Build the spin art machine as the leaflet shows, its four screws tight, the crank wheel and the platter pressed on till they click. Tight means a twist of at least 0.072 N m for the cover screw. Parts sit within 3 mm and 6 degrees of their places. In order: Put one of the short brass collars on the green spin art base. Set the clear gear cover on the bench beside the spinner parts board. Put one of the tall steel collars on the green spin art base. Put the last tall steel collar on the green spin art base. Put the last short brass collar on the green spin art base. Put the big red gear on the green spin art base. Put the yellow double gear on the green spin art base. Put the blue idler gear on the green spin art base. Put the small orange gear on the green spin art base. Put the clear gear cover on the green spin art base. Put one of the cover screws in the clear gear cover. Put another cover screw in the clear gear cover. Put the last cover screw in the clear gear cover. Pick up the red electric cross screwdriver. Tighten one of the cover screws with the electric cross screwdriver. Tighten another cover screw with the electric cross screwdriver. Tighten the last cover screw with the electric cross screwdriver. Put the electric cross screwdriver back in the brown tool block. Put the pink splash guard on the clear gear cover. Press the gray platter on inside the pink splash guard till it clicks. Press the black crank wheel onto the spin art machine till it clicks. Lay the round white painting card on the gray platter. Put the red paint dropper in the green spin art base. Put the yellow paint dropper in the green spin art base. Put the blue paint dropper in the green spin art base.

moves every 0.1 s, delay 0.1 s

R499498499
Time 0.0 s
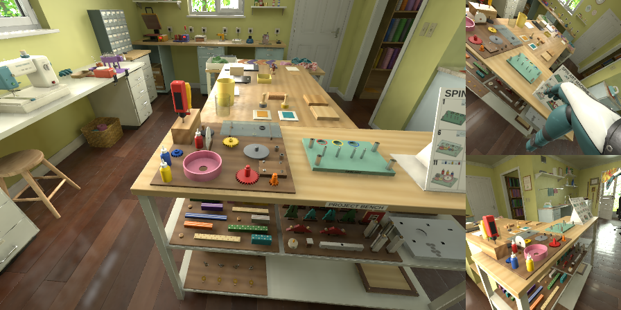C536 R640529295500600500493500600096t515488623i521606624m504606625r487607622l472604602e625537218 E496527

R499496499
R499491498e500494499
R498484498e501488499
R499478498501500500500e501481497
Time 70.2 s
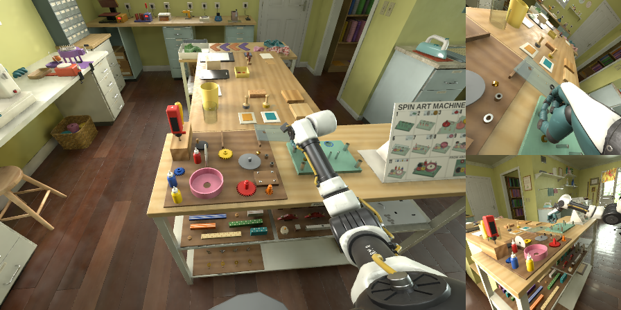C543 R564635405500600507495493600000t517540606i519551608m506543572r490540563l479540558e572611300 E477542

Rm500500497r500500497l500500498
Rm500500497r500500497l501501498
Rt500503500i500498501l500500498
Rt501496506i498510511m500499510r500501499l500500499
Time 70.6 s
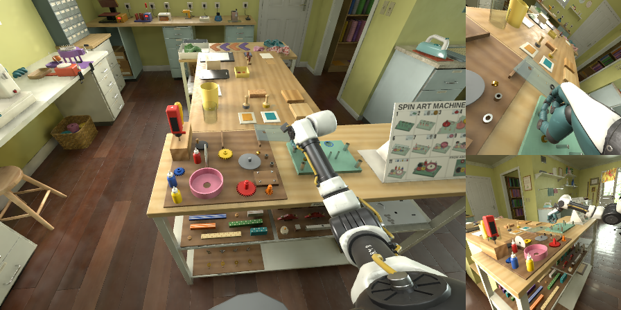C543 R564635405500600507495493600000t518540606i519550608m506543568r490540560l479540555e571611300 E477542

Rt498477517i498529518m499508536r500500502l500500501
Rt498457517i501545515m498536554r500500504l500500503
Rt497457509i503537506m499557544r500499504l500499504
Rt499472500i505524498m501547520l500499504
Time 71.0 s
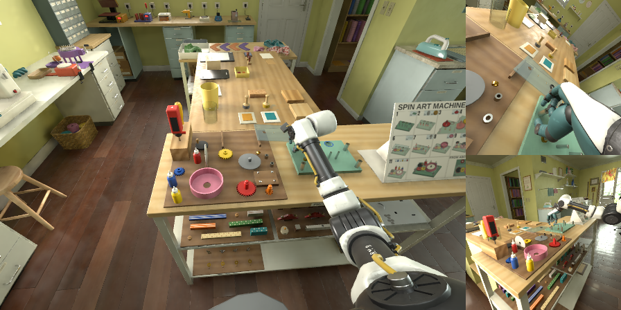C543 R564635405500600507495493600034t516517624i517581627m505551606r490540561l478540555e571611300 E477542

Rt500488497i505511497r500500502
Rm501514499r500500502
Rl501500501
Rr500500502
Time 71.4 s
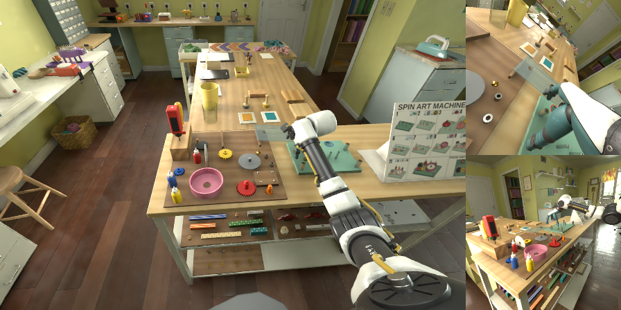C543 R564635405500600507495493600096t515489623i523604625m506600626r490540564l478539559e571611300 E477542

R490500499499501500500t500517502i500489501m500488500r500501501
R473504499498503500500m500488500
R459508499497505500500t500515501i500489500m500488500
R454509499497506500500t500511500i500492499m500488500
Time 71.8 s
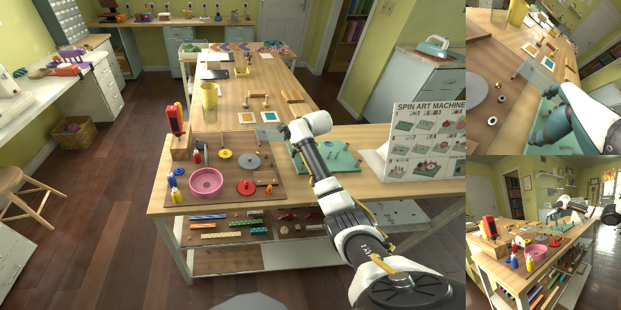C543 R559636405500600506497494600079t515501625i524594626m506596625r490540566l479539560e566612301 E477542

R459507499497506500500t500512499i500491499m500488500
R467506499497505500500t500513500i500490500m500488500
R477503499498503500500t500511500i500488500m500488500
R485502498499502500500t500509500i500488500m501488500
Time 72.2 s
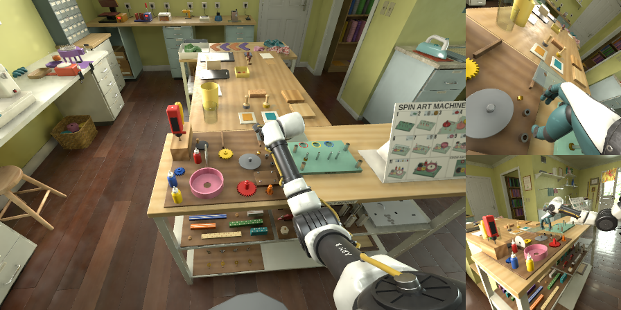C543 R543640405500600501506499600052t515516624i524583625m506582625r490540566l479539560e550615304 E477542

R492500498t500502500i500493500m501495500
Rt500502500i500495500m500496500
R499498499i500499500
Rt500507499i500497500m500496499r500500497l500500498
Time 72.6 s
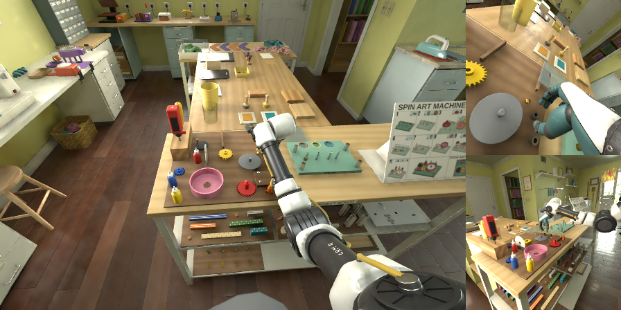C543 R539641405500600500507500600034t515522625i524572626m507572625r490540566l479539560e546616304 E477542

Rt500502500m500498500r499500500l500501500
Rt499500500m500499500l500500501
Rm500501500r500500502l500500501
hold
Rt500499500
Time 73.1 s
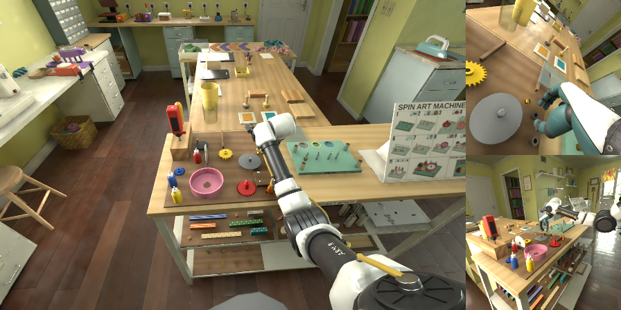C543 R539641405500600500507500600029t515525624i524569625m506569625r490540566l479539560e546615304 E477542

R500500499
R500508498
R500516497
R500516498
R500511499
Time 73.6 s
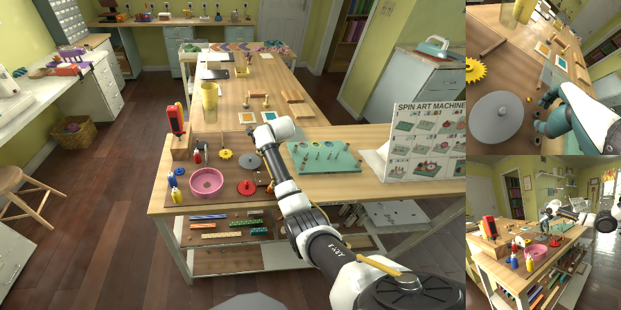C543 R539645405500600500507500600030t515524624i524569625m506569625r490540566l479539560e546616303 E477542

R499506498
R499501498
hold
hold
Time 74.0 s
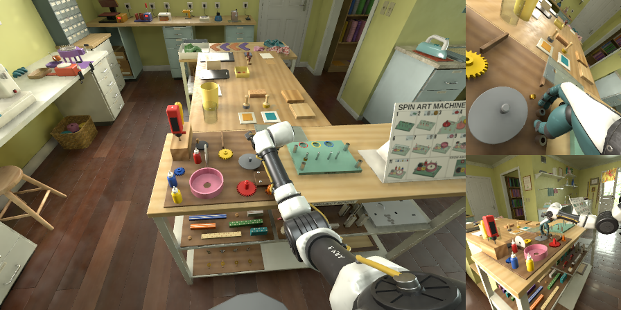C543 R539648405500600500507500600030t515524624i524569625m506569625r490540566l479539560e546617302 E477542

Rt500505500i500495500m500496500
hold
Rt500505500i500494500m500495500
Rt500505500i500494500m500495500
Rt500504500i500494500m500495500
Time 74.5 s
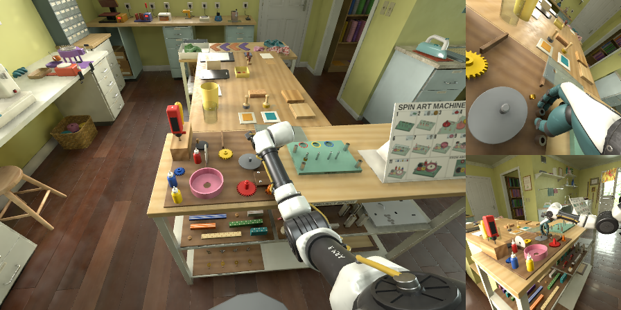C543 R539648405500600500507500600020t515529624i524564626m506565625r490540566l479539560e546617302 E477542

Rt500504500i500494500m500495500
Rt500504500i500494500m500495500
Rt500500499i500499500m500495500
Rm500495500
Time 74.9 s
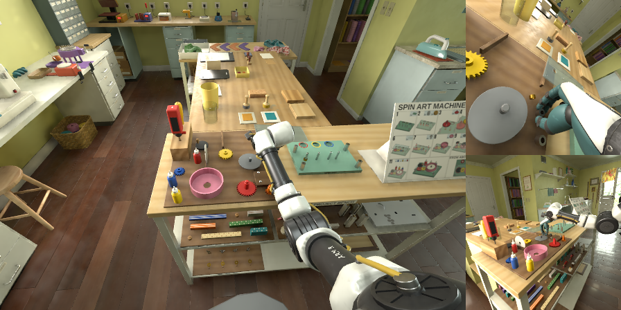C543 R539648405500600500507500600010t515533625i524558626m506559625r490540566l479539560e546617302 E477542

Rt501505499i499496499m500500499
Rt501510498i499493498m500500499r500500498l500500499
Rt501511498i499493498m500499499r500500497l501500497
Rm500497499
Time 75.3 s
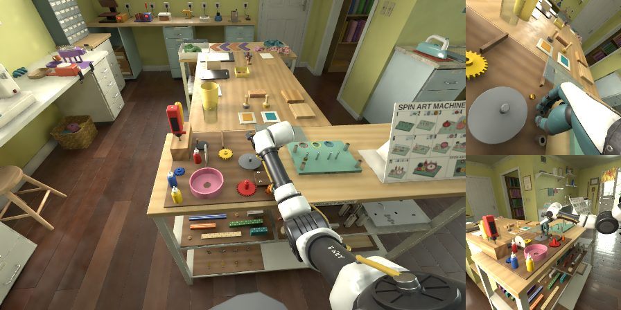C543 R539648405500600500507500600008t515533624i524557626m506557625r490540566l479539559e546617302 E477542

R499497499t502508498r500500497l501501497
R499492499r500500497
R501485499i498493498r500500497l500500498
R511474498500498500500t502509498r500500497l500500498
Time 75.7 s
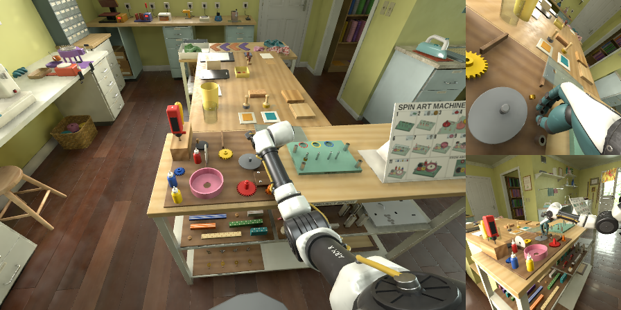C543 R539648405500600500507500600007t514535624i524556626m507557625r490540562l479540556e546617302 E477542

R523467498500495500500l500500498
R539471497500492500500t503510497i499493497m499496498r500501497l500501498
R550482496500490500500i499492497l500501498
R557487496500489500500t503511496
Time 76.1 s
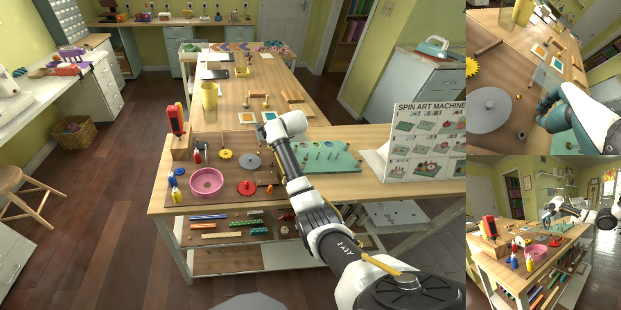C543 R548637404500600500501500600007t514535624i524556626m506557625r491540558l479540553e556614304 E477542

R557487496500488500500i498492497r499501499l500501499
R556487496500488500500l500501499
R554487496500489500500r499501499
R556488496500489500500
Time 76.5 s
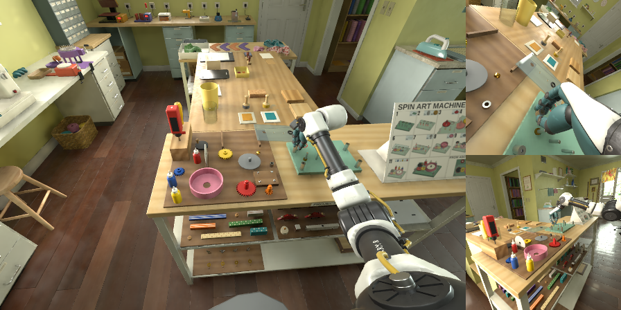C543 R571633403500600500484500599006t514535624i525556626m506556624r490542557l478542551e578605302 E477542

R555487496501489501500
R554488496501489501500
R548491497500490500500
R530503497500494500500
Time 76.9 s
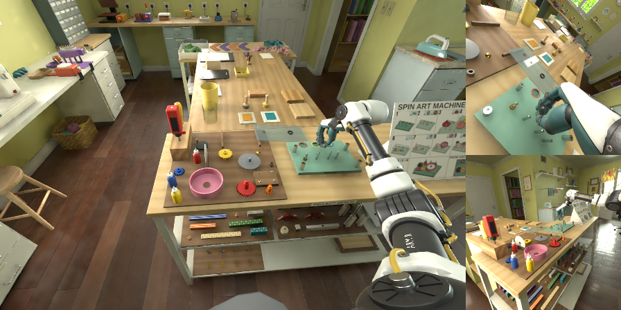C543 R595628402500600500468500595006t514535624i525556626m506556624r490542556l478542551e591592301 E477542

R511514498
R501513498
R499504498500500499500
hold
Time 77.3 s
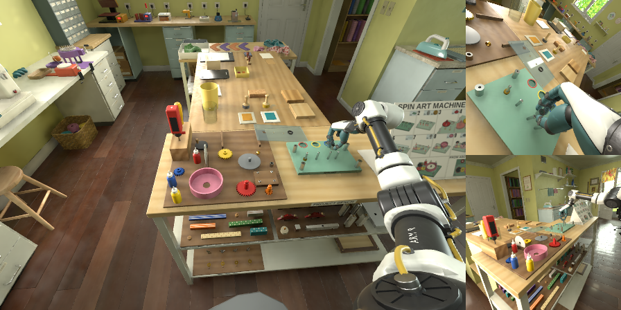C543 R603632401499600500463500593006t514535624i525556626m506556624r490542556l478542551e591590303 E477542

Ri497491497r500501500
hold
hold
hold
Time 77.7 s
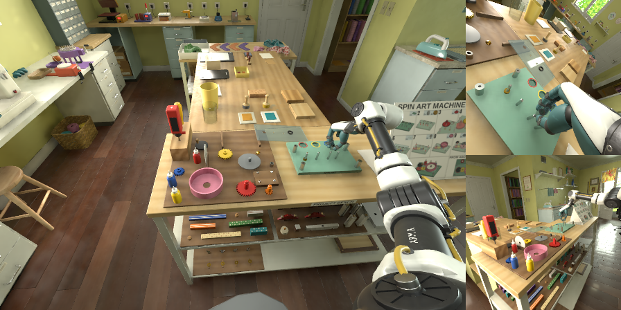C543 R603633401500600500463500593006t514535624i524556626m506556624r490542556l478542551e591590303 E477542

hold
R498497497
hold
hold
R499498498
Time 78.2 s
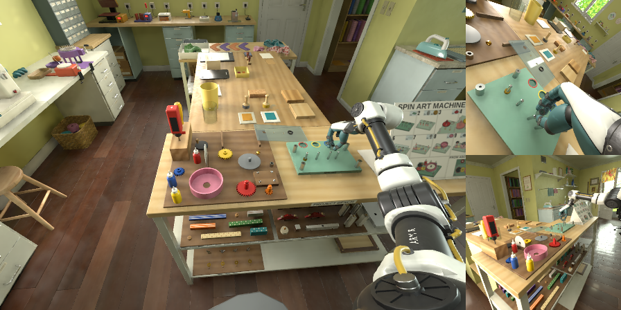C543 R603632401500600500463500593006t514535624i524556626m506556624r490543556l478542551e591590302 E477542

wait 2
R500502498499500504500
R501507497498500507500
R501507497498500505500
R500505497
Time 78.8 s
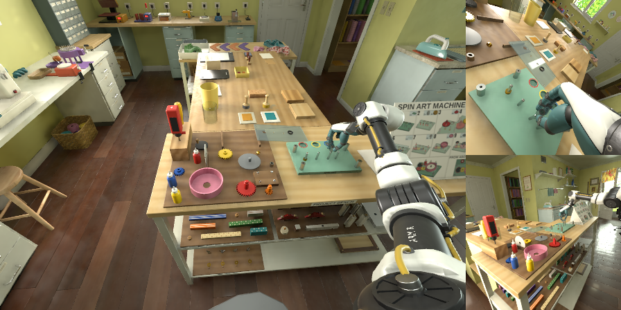C543 R603634401495600499463499593006t514535624i524556626m506556624r490543556l478542551e590589304 E477542

R499504497500500500500
R499504497
hold
hold
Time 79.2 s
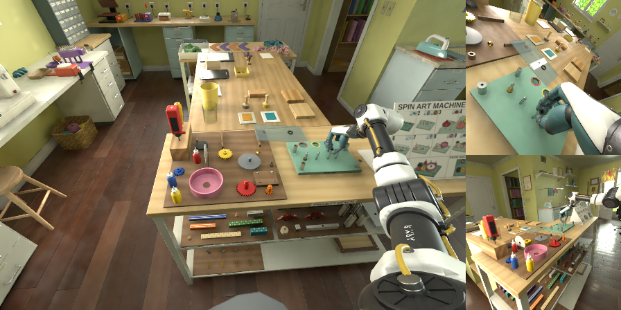C543 R603637400493600498463500593006t514535624i524556626m506556624r490543556l478542551e589590305 E477542

R499498498
Rt503510497i498490496m501498499
hold
R499501498
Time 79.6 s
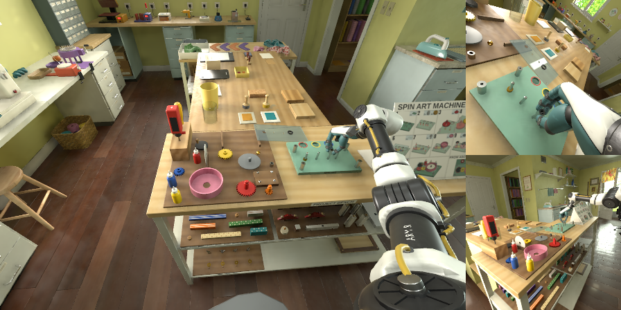C543 R603638401493600498463500593006t514535624i524556626m506556624r490543556l478542551e589590305 E477542

R499509498
R498515498
R498515498
R499511498
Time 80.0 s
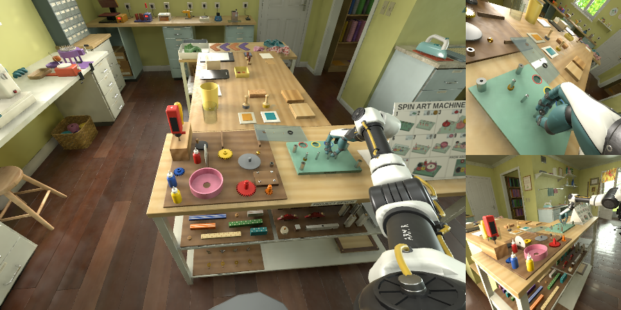C543 R603642401493600498463500593006t514535624i525555626m507556624r490543556l478542551e587590306 E477542

R499508497
R498504497
hold
hold
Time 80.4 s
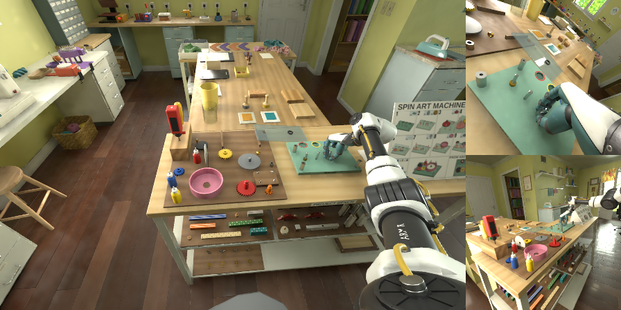C543 R603646401493600498463500593006t514535624i525555626m507556624r490543556l478542551e586591306 E477542

Rt502508498i498493498
Rt501503499i499498499m500499500
Rt500499500i500501500m500501500
Rt500497500i500503500m500504500
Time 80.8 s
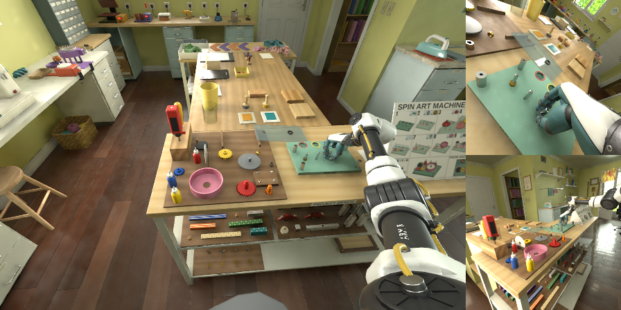C543 R603646401493600498463500593007t514534624i525556626m507557624r490543556l478542551e586591307 E477542

Rt500495500i500505500m500506500
R499498498t501489500i501511499m500513500r500499502l501498502
Rt501493500i499512499m500509500r500498506l500499503
Ri499508500m500505501r500498506l501498506
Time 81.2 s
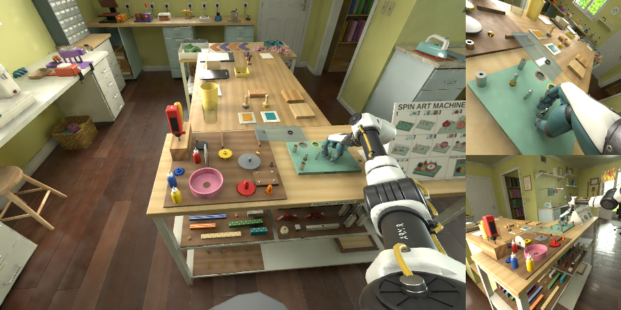C543 R603646401493600498463500593025t515526624i525564625m507567624r490542558l478541552e585591307 E477542

Rr500500502
Rr500500502l500500503
Rr500499503l500500502
hold
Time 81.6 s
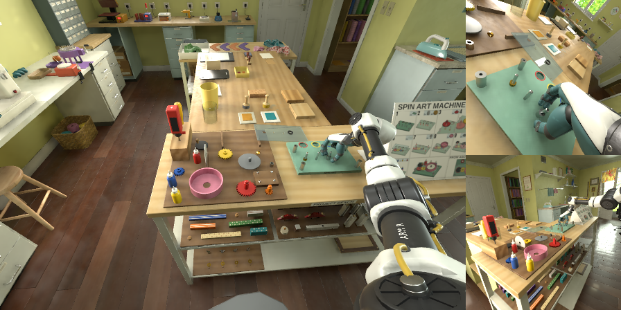C543 R603646401493600498463500593030t515524624i524570626m507569625r490541563l478540557e585591307 E477542

Rr500500502
Rr500501502l500500501
hold
Rr500500501
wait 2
R499497497
hold
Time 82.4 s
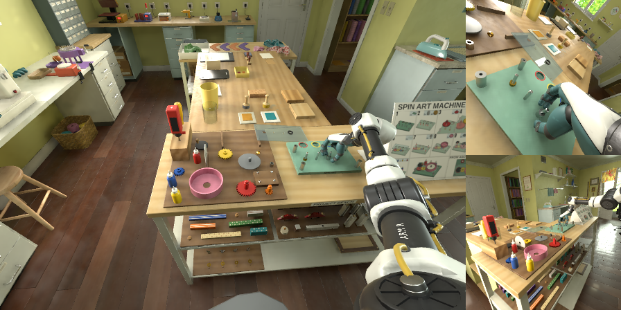C543 R603646401493600498463500593030t515524624i524570626m507569625r490540566l478539559e585591307 E477542

R499498497
hold
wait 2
R499479497
R496462497
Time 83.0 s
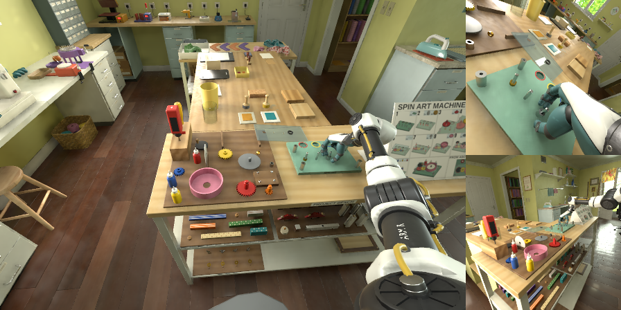C543 R603646400493600498463500593030t515524624i524570626m507569625r490540566l478539559e586591306 E477542

R485461495500498500500
R469474493500496499500
R456486492501494499500
R448495491501492499500
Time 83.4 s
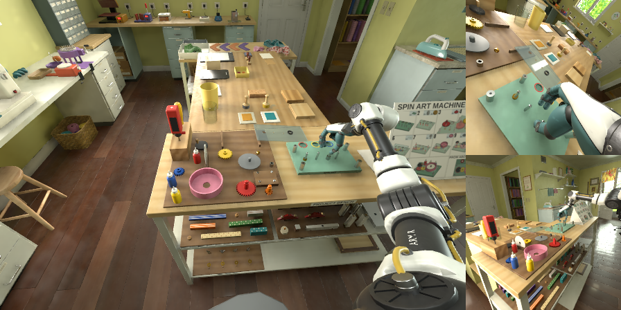C543 R595633399495600498460500592030t515524624i524570626m507569625r490540566l478539559e591591302 E477542

R444499491501492499500
R444500492501492499500
R444500492501492499500
R445499492500492499500
